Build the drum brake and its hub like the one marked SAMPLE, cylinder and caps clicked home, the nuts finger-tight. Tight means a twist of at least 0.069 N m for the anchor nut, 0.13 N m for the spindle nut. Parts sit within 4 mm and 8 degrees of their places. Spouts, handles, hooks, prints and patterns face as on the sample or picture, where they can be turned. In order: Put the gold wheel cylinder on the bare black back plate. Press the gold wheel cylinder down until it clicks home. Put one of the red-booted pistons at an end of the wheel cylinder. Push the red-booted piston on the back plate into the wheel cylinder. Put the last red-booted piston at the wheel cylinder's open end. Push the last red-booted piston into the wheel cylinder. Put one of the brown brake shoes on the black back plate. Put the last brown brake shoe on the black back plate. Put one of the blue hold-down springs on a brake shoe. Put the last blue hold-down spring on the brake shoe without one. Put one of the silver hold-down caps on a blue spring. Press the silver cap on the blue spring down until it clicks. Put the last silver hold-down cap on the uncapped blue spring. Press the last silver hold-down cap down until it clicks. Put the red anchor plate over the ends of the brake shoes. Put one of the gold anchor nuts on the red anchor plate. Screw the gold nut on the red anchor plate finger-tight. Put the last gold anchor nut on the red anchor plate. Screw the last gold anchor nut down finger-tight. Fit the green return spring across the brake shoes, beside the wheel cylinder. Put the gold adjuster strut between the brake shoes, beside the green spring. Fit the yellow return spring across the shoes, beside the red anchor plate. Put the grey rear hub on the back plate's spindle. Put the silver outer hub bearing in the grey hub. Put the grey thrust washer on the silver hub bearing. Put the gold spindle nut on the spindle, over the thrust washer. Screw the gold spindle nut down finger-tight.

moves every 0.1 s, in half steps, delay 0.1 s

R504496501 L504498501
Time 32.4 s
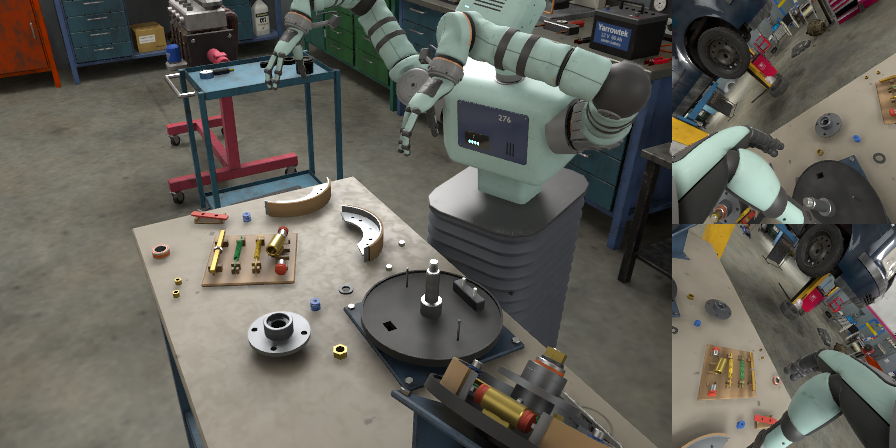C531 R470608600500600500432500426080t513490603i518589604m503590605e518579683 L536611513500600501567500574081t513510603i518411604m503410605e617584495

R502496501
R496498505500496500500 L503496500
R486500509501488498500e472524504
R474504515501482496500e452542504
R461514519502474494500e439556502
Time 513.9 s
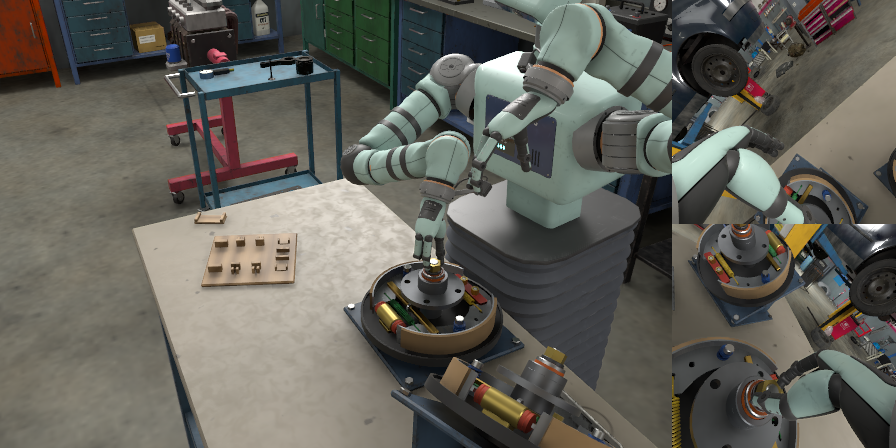C531 R539661488500600500447500415006t533527605i519556605m506536562e511646563 L554593438500600500584500554081t513510603i518411604m503410605e638581430

hold
hold
R500498500499516502500
R500498503499530502500
R500498503499536502500
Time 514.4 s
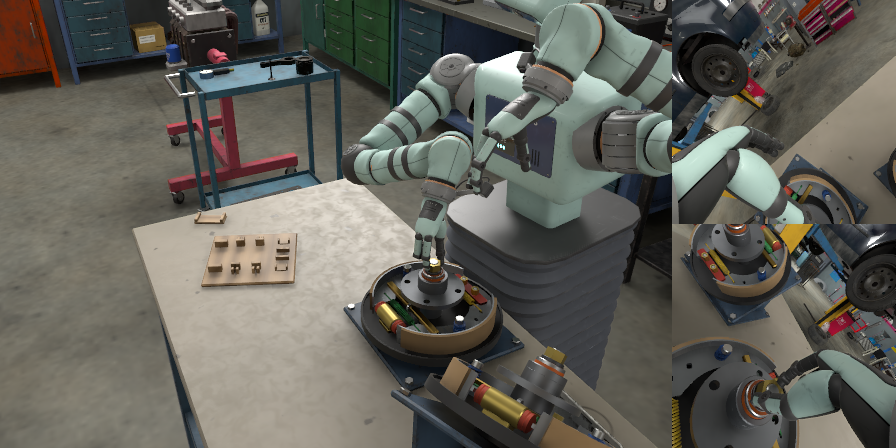C531 R539661488500600500441500419007t532527605i519556605m506536562e511646562 L554593439500600500584500554081t513510603i518411604m503410605e638582430

R500498503500538500500e496466475
R499498502500538500500e488442473
R499498502500538500500e488426473
R499498504500538500500e492418471
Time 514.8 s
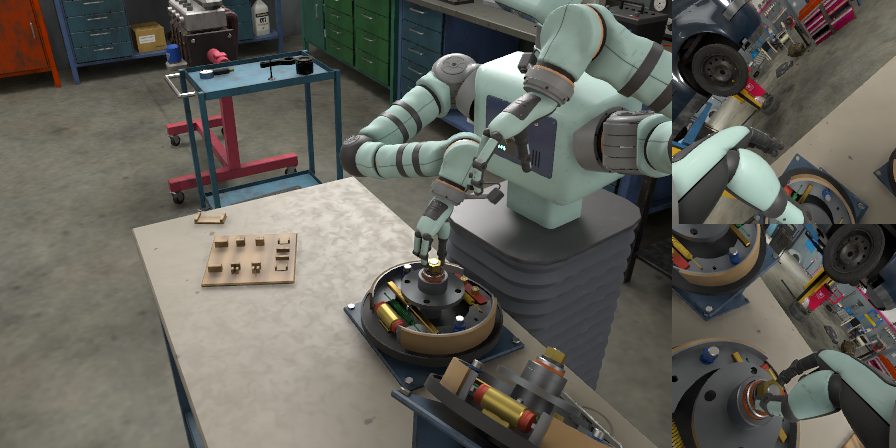C531 R540661488501600500422500437008t528526606i520558605m506536562e510638557 L555593438500600500584500554081t513510603i518411604m503410605e637582429

R498500503500536503500e496420472
R496500502500524503500
R495498504500512500500
hold
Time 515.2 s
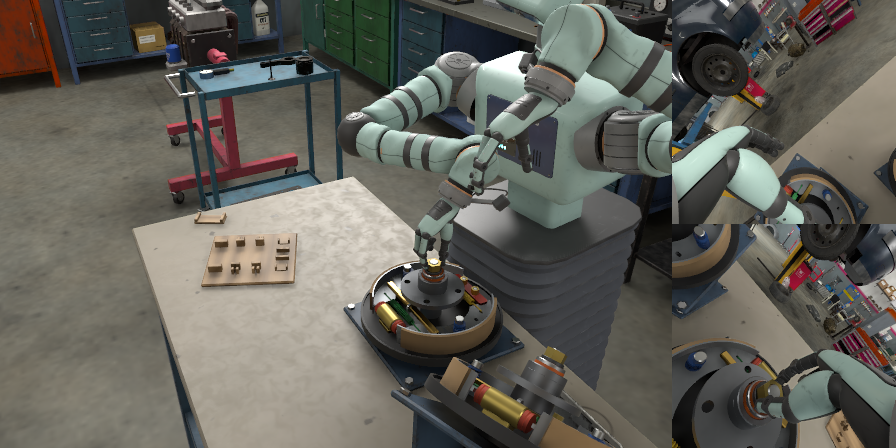C531 R541661488500600500412500453008t525526606i521559606m506536562e509624552 L555593438500600500584500554081t513510603i518411604m503410605e638581429

hold
Rt514515493i499492498
Rt516484496i500505500
Rt517483494i500507500
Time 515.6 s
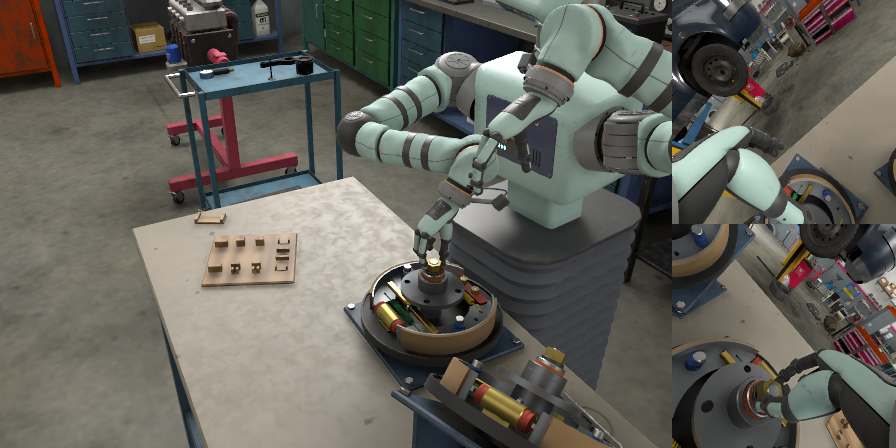C531 R541661488501600500411501454010t528525606i522560606m506536562e509623552 L554593438500600500584500554081t513510603i518411604m503410605e637581429

Rt516484493i499507500
Rt504489497i498502500
Rt494499502i497498500
Rt490504504i498497500
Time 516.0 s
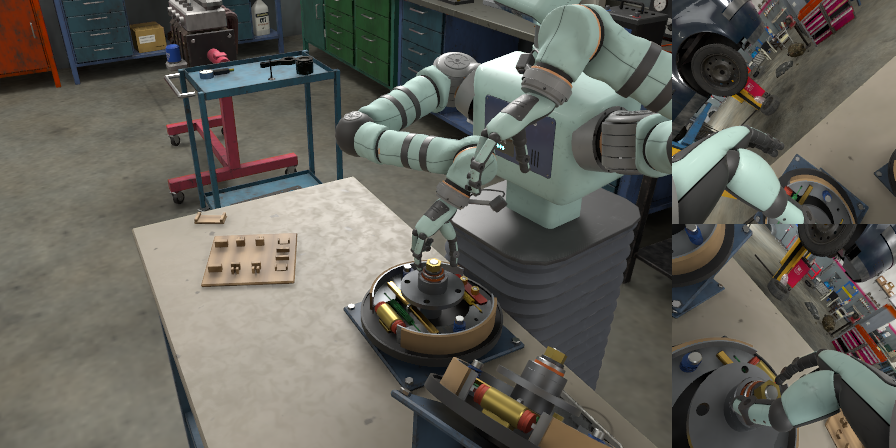C531 R540662488500600500411500455030t545508600i520565606m506536562e509623552 L554593438500600500584500554081t513510603i518411604m503410605e638581430

Rt492506503i498497500
hold
Rt498503500
R500498503
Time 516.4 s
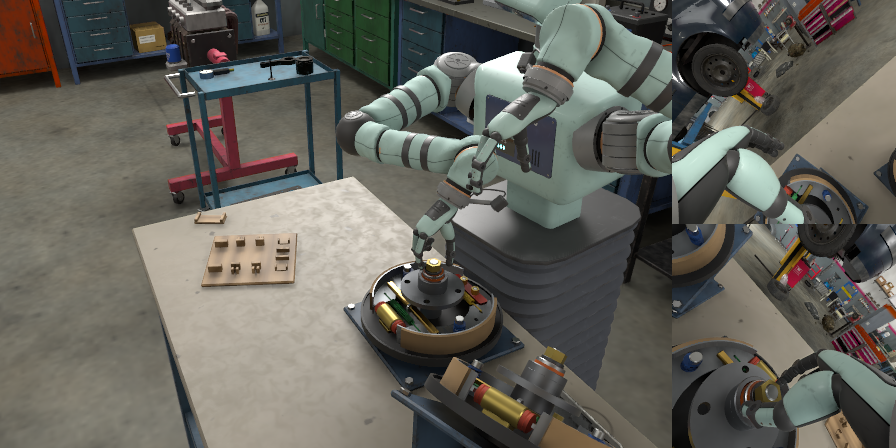C531 R540662488500600500411500455023t535513603i518562606m506536562e509623552 L554593438500600500584500554081t513510603i518411604m503410605e638581430

Rt499501500
R500494503t486498502i495506500
R500478503t481490501i496512500e497472498
R498460506t484488501i496513500e491440498
R481442518t489491500e480418517
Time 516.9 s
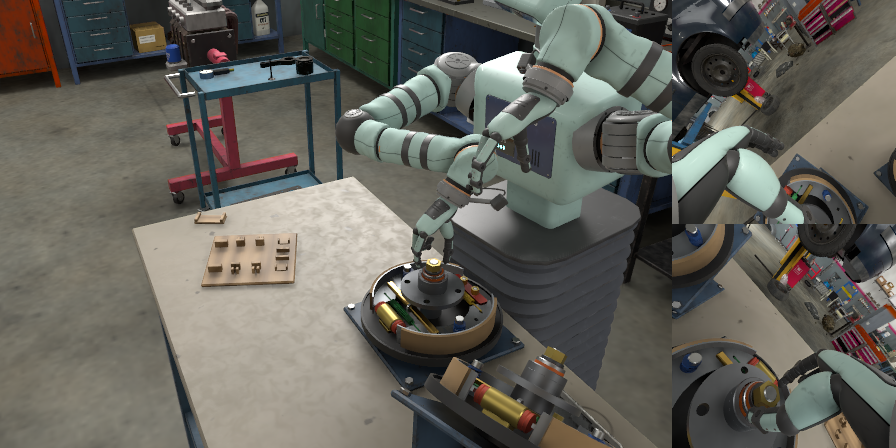C531 R540660488500600500411500455027t523512605i514568606m506536562e508620552 L554593438500600500584500554081t513510603i518411604m503410605e638581430

R461430536
R442436551
R431448563
R427458565e459496585
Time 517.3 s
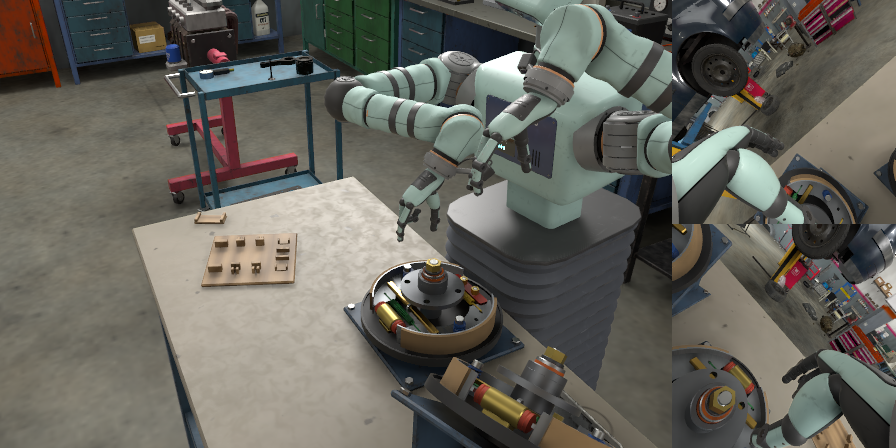C531 R532647495500600500411500455040t513503605i513576606m506536562e502605560 L554593438500600500584500554081t513510603i518411604m503410605e638581430

R430466560e467508580
R447476545e479508562
R468484529e489504539
R486492515
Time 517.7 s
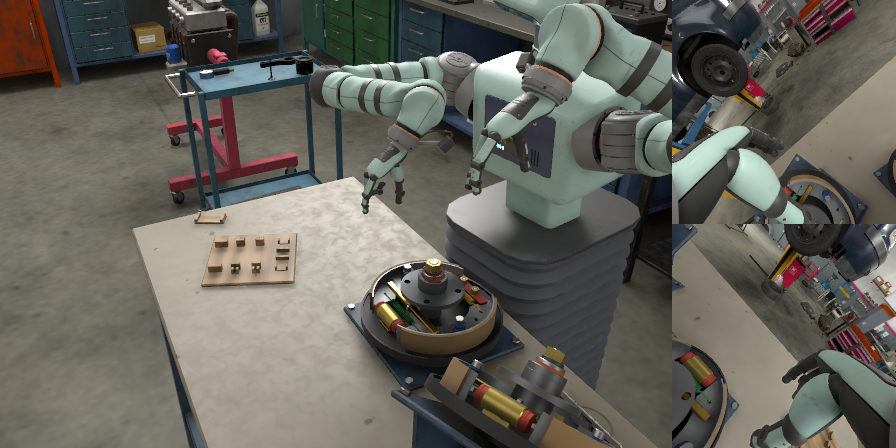C531 R517640507501600499411500455041t512503605i513576606m506536562e494605577 L554593438500600500584500554081t513510603i518411604m503410605e638581430

hold
R500496503
hold
R500498503
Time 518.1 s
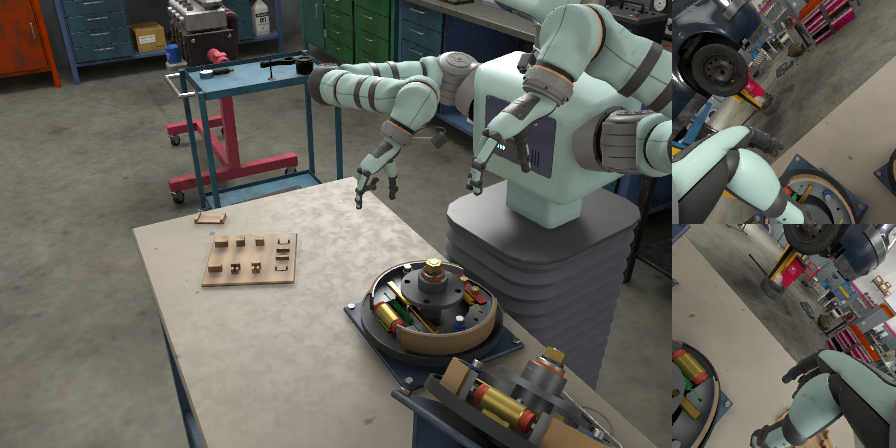C531 R516639508500600500411500455041t512503605i513576606m506536562e494605580 L554593438500600500584500554081t513510603i518411604m503410605e638581430

hold
hold
hold
hold
